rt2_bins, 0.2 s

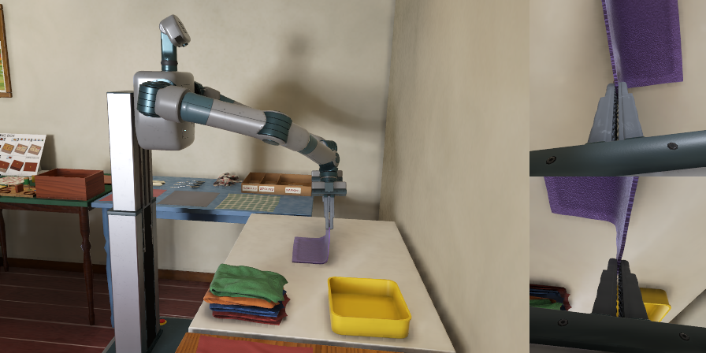R 701 -151 929, 4 -44 -90, 100 0 5, 4. L 700 88 922, 4 -22 -98, -100 0 -4, 3. Base. Camera 611 -1740 1472, -9 97 -22, 99 10 2

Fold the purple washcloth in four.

0 119 128 121 128 116 128 242 118 128 123 129 116 128 248 128 128 128
